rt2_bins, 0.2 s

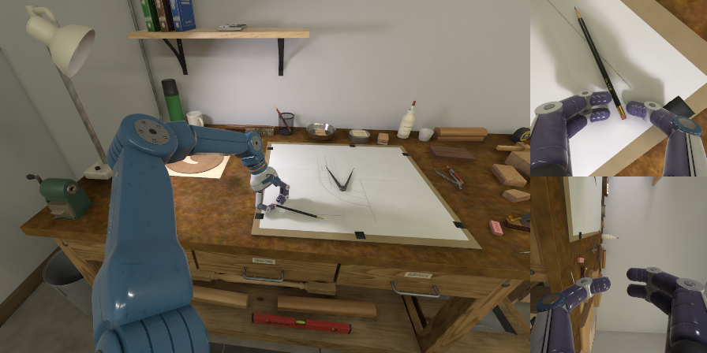R 730 -105 1059, 71 71 2, -13 10 99, 20, tips 0 -19 130, 12 18 131, -12 18 130. L 528 516 914, 22 -34 -91, -97 0 -24, 18, tips 0 18 129, 12 -16 131, -12 -18 131. Camera 133 69 1462, 50 64 -58, 78 -62 -2

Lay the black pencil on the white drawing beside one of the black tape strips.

0 128 128 128 128 128 128 215 128 128 128 128 128 128 128 128 128 128 128 128 128 128 128 211 128 129 128 128 128 128 128 128 128
